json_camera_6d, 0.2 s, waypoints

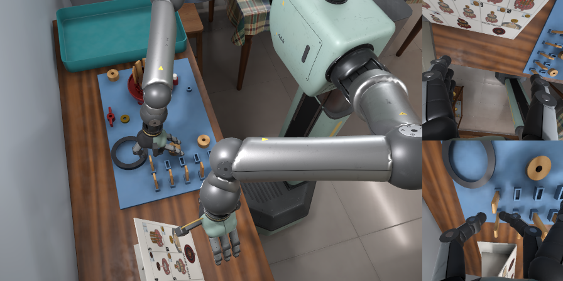R -205 45 1162, -19 53 83, 94 -15 31, 20, tips 0 -20 145, 23 102 129, 0 18 147, -23 102 129. L 8 212 843, -4 49 87, -40 -80 44, 126, tips 0 76 145, 23 -74 147, 0 -74 147, -23 -74 147. Base. Camera 1183, 4 -49 -87
{"right": {"position": [-0.205, 0.045, 1.162], "rotation": [-0.283, -0.834, 0.473, 0.941, -0.145, 0.307], "gripper": 0.020, "thumb": [0.000, -0.020, 0.145], "index": [0.023, 0.102, 0.129], "middle": [0.000, 0.018, 0.147], "ring": [-0.023, 0.102, 0.129]}, "left": {"position": [0.008, 0.212, 0.843], "rotation": [-0.915, 0.332, -0.230, -0.402, -0.804, 0.438], "gripper": 0.126, "thumb": [0.000, 0.076, 0.145], "index": [0.023, -0.074, 0.147], "middle": [0.000, -0.074, 0.147], "ring": [-0.023, -0.074, 0.147]}, "base": [0.000, 0.000, 0.000]}

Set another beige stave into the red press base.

{"right": {"position": [-0.205, 0.051, 1.173], "rotation": [-0.283, -0.839, 0.464, 0.940, -0.147, 0.307], "gripper": 0.019, "thumb": [0.000, -0.019, 0.145], "index": [0.023, 0.103, 0.128], "middle": [0.000, 0.017, 0.147], "ring": [-0.023, 0.102, 0.129]}, "left": {"position": [0.008, 0.212, 0.843], "rotation": [-0.915, 0.332, -0.230, -0.402, -0.804, 0.439], "gripper": 0.126, "thumb": [0.000, 0.076, 0.145], "index": [0.023, -0.074, 0.147], "middle": [0.000, -0.074, 0.147], "ring": [-0.023, -0.074, 0.147]}, "base": [0.000, 0.000, 0.000]}
